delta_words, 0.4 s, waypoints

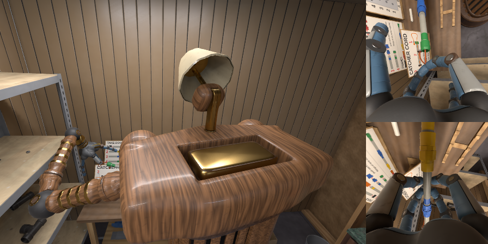R -258 889 1059, -48 88 7, -49 -20 -85, 30, tips 0 -24 177, 25 0 178, 0 25 178, -24 0 178. L -534 752 990, 34 90 28, 65 0 -76, 0, tips 0 9 165, 122 0 174, 0 -6 165, -121 0 174. Base. Camera 1127, 2 39 92, 100 -5 0

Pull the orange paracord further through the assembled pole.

R right 0 close 15t502507497i487493494m493487493r512508494 L up 2 tipaway 0 open 1t500494495i500500500m500507494r500500500 B500500500
